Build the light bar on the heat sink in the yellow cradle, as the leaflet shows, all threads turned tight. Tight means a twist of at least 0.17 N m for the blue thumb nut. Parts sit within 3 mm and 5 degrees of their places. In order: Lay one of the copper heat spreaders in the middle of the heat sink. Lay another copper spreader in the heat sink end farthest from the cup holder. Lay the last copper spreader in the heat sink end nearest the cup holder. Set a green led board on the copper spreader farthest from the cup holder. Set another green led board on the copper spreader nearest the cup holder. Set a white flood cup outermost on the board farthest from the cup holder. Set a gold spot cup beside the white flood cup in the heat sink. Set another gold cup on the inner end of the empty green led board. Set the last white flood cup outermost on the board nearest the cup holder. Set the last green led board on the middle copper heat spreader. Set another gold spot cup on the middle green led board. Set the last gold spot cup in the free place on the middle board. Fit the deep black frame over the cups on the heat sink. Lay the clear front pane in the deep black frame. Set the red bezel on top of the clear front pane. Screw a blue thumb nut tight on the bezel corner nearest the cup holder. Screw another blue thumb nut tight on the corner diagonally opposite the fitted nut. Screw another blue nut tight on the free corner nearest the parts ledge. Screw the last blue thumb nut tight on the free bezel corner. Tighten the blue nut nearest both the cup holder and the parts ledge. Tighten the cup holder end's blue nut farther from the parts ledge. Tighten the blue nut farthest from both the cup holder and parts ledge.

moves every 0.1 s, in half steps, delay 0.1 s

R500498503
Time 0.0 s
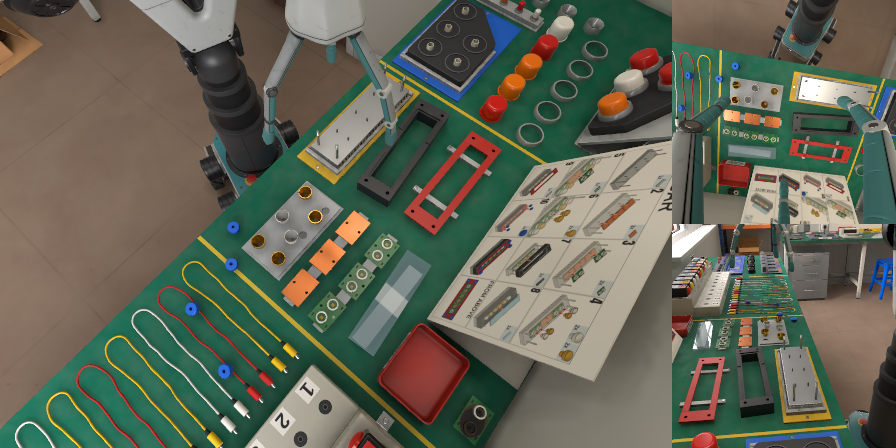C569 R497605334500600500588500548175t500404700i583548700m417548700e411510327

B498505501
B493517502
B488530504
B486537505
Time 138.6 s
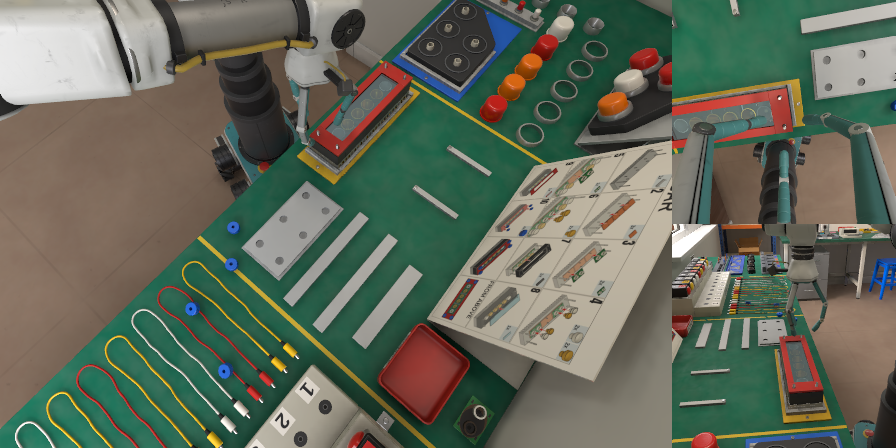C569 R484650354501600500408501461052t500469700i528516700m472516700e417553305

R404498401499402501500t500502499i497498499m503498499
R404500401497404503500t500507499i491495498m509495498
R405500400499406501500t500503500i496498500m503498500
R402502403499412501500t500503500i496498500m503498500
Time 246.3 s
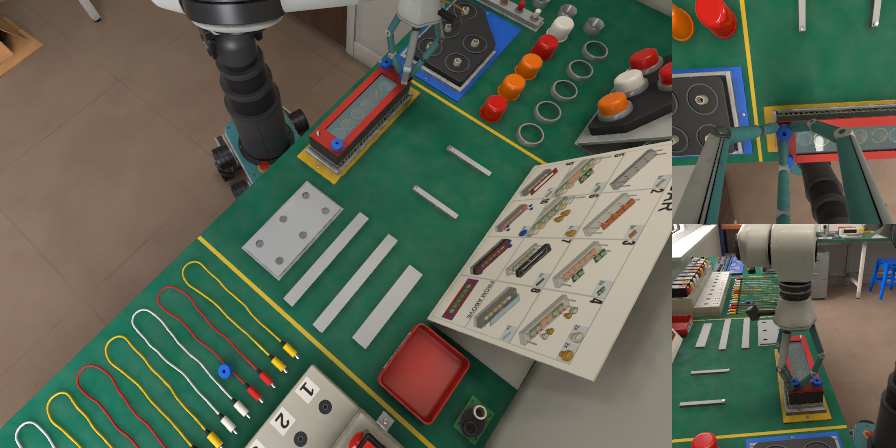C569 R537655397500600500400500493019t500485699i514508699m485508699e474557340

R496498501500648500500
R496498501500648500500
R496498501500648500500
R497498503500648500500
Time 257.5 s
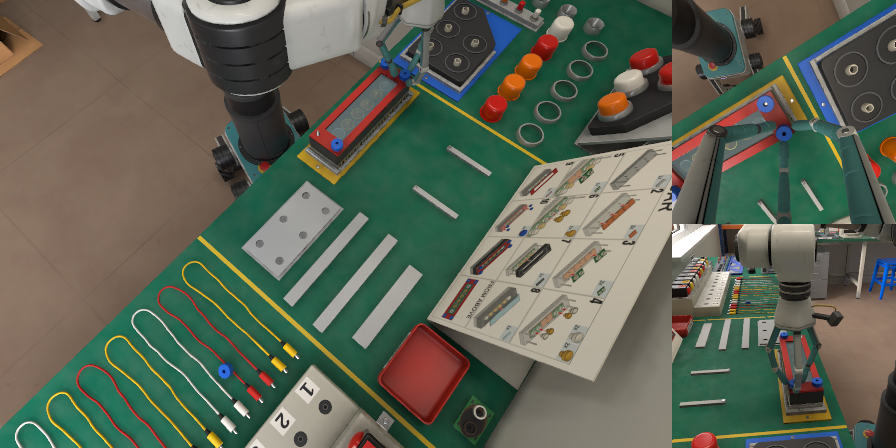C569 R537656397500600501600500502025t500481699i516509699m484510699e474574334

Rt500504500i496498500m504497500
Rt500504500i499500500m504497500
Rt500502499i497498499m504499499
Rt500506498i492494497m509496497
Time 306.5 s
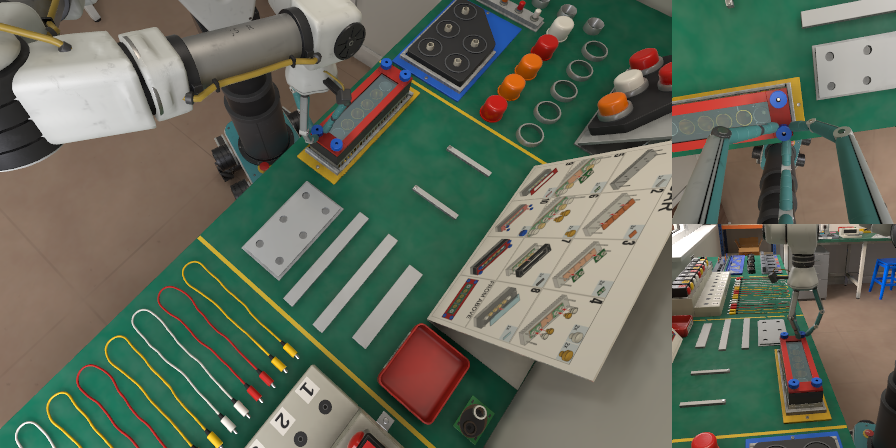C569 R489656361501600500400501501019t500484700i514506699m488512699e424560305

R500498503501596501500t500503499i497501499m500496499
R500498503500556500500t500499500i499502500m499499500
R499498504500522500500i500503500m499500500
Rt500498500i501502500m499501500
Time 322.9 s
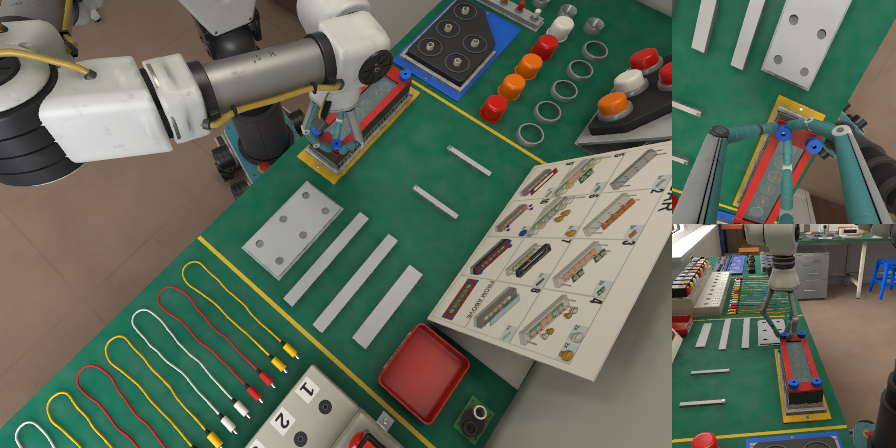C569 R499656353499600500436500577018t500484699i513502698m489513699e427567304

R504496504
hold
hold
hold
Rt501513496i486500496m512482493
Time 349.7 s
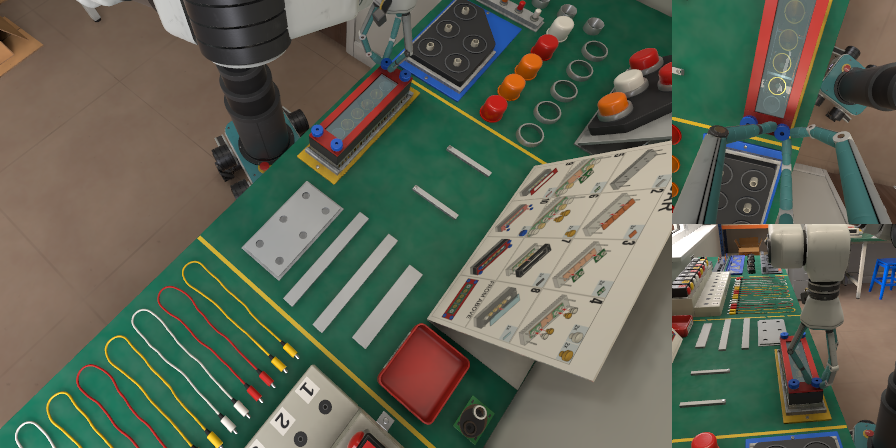C569 R526656406500600500443500582020t500482699i506514698m490512699e474566336

Rt500498500i502500500m498499500
Rt500497500i503500500m498500500
Rt500492500i513502500m490502500
Rt500494500i516501501m487502500
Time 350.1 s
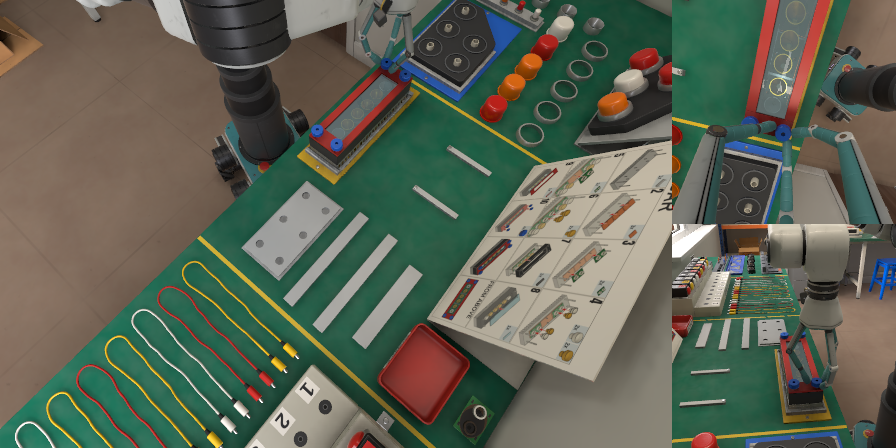C569 R527656405500600500443500582025t500479699i509515698m487513699e474566336

Ri513500501m490501500
Rm497500500
Ri501499501m500499501
hold
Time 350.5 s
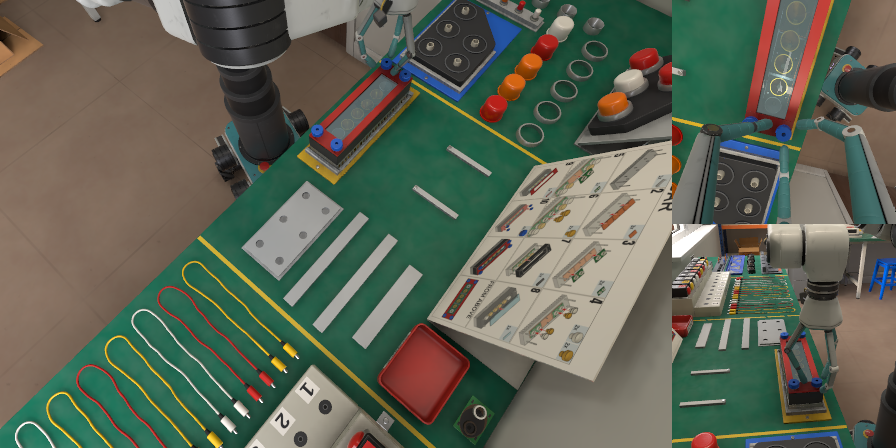C569 R527656405500600500443500582041t500473699i523514699m476514700e474566336

Ri500499500
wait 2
R499472501t500494500i505503500m495503499
R499446501t500488500i510506500m491506499
R499414501t500484500i514508500m486508500
R499398501t500483500i516509500m485509500
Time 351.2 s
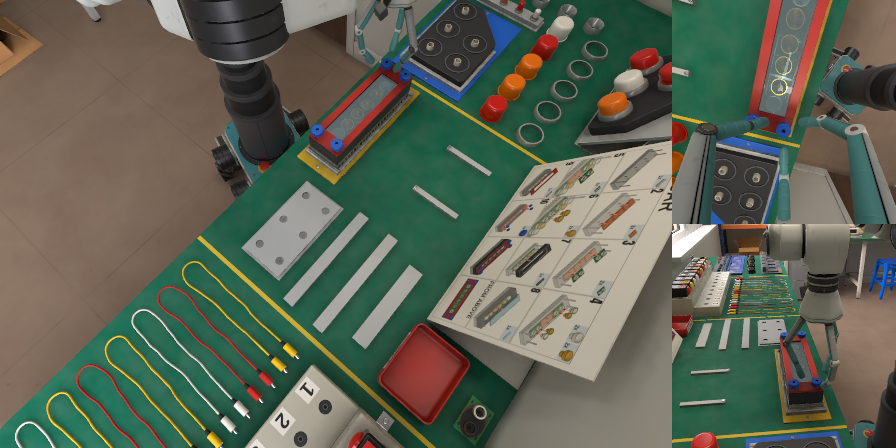C569 R527649405500600500443500582062t500462699i532519699m468519699e473562336

R500388503t500488500m489506500
R499386501
R499396501
R499412501
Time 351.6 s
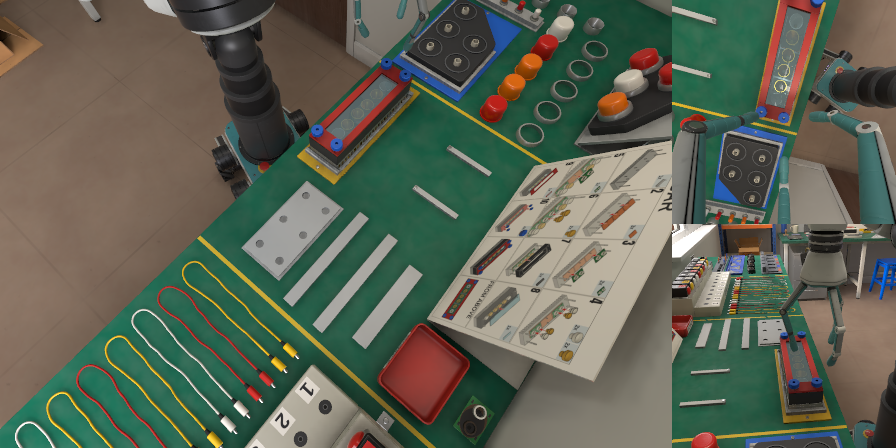C569 R527630405500600500443500582087t500450699i543525699m457525699e470553337

R499444501
R500470503
hold
hold
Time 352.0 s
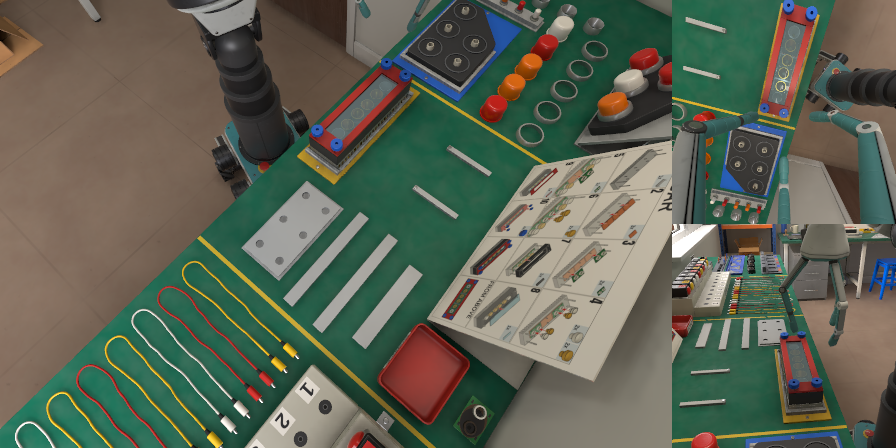C569 R527623405500600500443500582087t500450699i543525699m457525699e469550338

hold
hold
hold
hold
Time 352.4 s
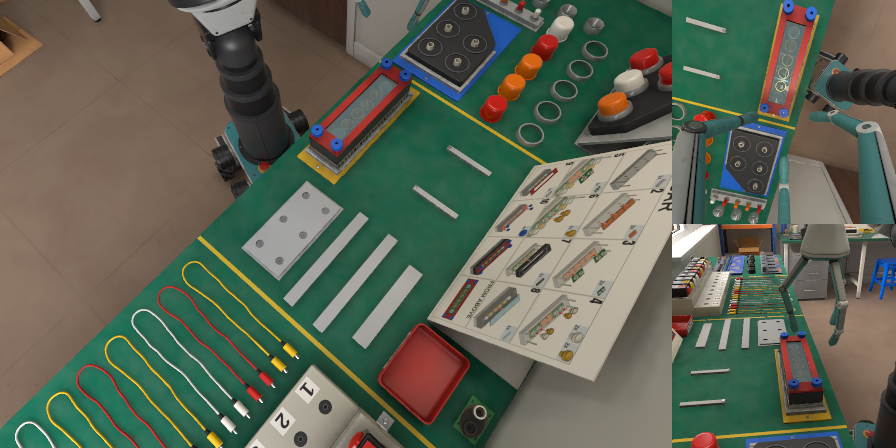C569 R527623405500600500443500582087t500450699i543525699m457525699e469550338

hold
hold
hold
hold
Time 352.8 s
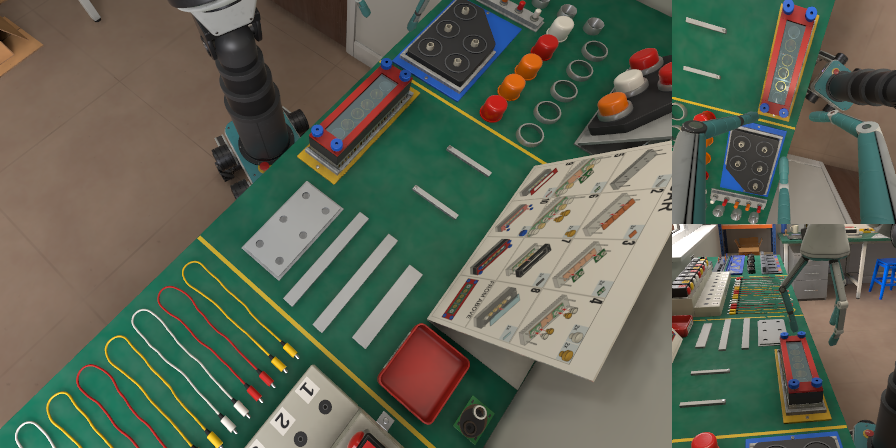C569 R527623405500600500443500582087t500450699i543525699m457525699e469550338

done
